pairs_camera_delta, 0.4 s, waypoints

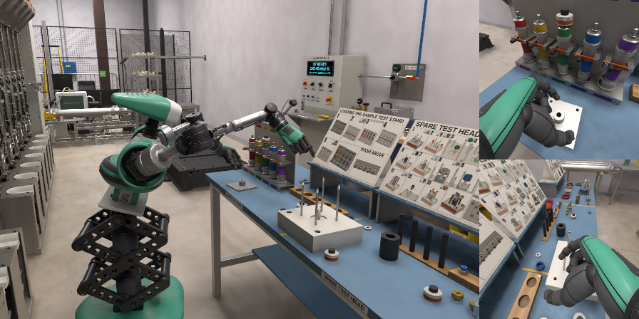R 268 -28 1458, 55 75 38, 32 23 -92, 41, tips 15 8 124, 15 85 125, 6 43 74, -10 40 65, -21 39 59. L -6 30 1839, 54 84 0, -37 23 -90, 41, tips 15 -8 124, 15 -85 126, 6 -43 74, -10 -40 66, -21 -39 59. Base. Camera 1407, 0 -97 -25

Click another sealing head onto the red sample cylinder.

R: position x=+0 y=+1 z=+0 grip=-1 thumb thumb_x=-1 thumb_y=-1 thumb_z=+0 middle middle_x=+0 middle_y=+0 middle_z=+0 ring ring_x=+0 ring_y=+0 ring_z=+0 little little_x=+0 little_y=+0 little_z=+0 | L: position x=+0 y=+0 z=+0 grip=-1 thumb thumb_x=+1 thumb_y=-1 thumb_z=+0 index index_x=+0 index_y=-1 index_z=+0 middle middle_x=+0 middle_y=+0 middle_z=+0 ring ring_x=+0 ring_y=+0 ring_z=+0 little little_x=+0 little_y=+0 little_z=+0 | base forward=+29 left=-126 turn_left=+0.3
